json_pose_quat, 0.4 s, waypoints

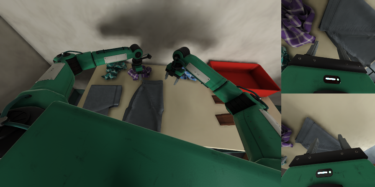R 629 -56 153, -6 1 -100, -47 -88 2, 68. L 632 188 127, 0 -11 -99, -88 -47 5, 66. Base. Head 17 57. Camera 123 21 698, 51 16 -84, 29 -96 0
{"right": {"position": [0.629, -0.056, 0.153], "rotation": [0.003, 0.970, -0.242, -0.032], "gripper": 0.068}, "left": {"position": [0.632, 0.188, 0.127], "rotation": [0.047, 0.857, -0.513, 0.026], "gripper": 0.066}, "base": [0.000, 0.000, 0.000], "head": [0.299, 1.001]}

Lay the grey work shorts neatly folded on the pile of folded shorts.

{"right": {"position": [0.658, -0.038, 0.133], "rotation": [0.005, 0.915, -0.400, -0.047], "gripper": 0.072}, "left": {"position": [0.640, 0.176, 0.116], "rotation": [0.056, 0.826, -0.561, 0.017], "gripper": 0.070}}
